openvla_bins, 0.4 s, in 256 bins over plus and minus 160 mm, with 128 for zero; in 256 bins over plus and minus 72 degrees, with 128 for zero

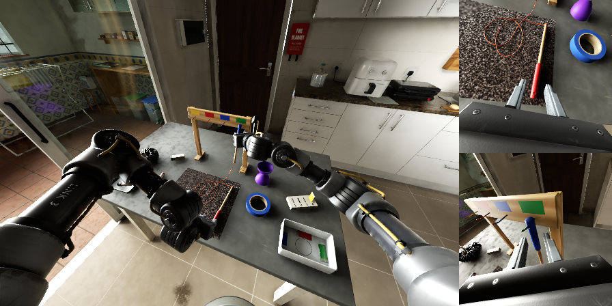R 52 -85 707, -24 -32 92, 97 -12 21, 32. L -82 267 609, 26 24 94, 91 27 -32, 37. Base. Camera 662, 0 -76 -65

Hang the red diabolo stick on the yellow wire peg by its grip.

159 156 84 128 128 128 140 128 128 128 128 128 128 87 128 128 128
